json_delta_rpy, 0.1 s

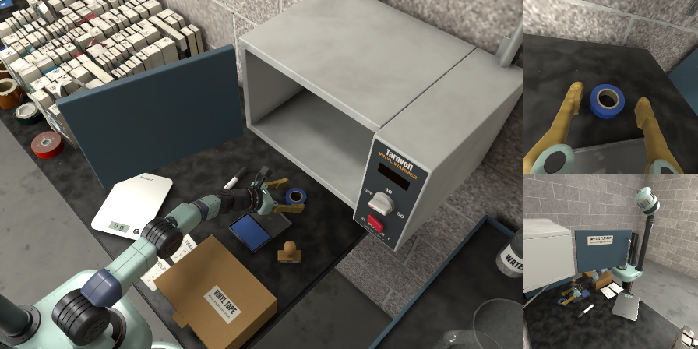R 654 -7 777, 84 -28 -46, -32 -95 0, 83. Camera 143 -479 1795, 39 46 -80, 73 -69 -3

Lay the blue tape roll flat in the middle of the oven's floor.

{"arm": {"position": {"x": 3.7, "y": -1.0, "z": -6.6}, "rotation": {"roll": -0.3, "pitch": -0.4, "yaw": 1.5}}}
